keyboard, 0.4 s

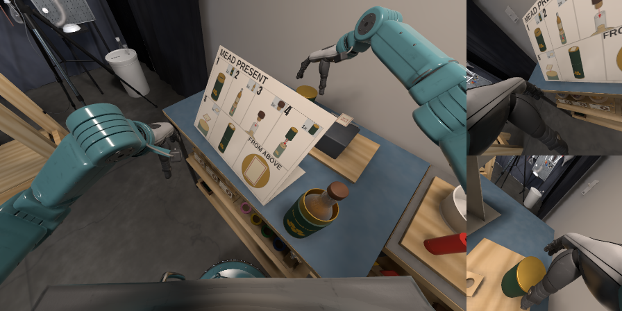R 277 344 564, 0 100 0, -46 0 89, 96, tips 15 -10 124, 21 104 125, 4 105 126. L -166 374 267, 0 100 0, 2 0 -100, 96, tips 15 12 123, 21 -106 124, 4 -106 125. Base. Camera 498, 0 81 58, 100 0 0

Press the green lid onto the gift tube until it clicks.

R> f7 w1 x4 thumb 0 6 1 index -1 -6 0 middle 0 -4 0
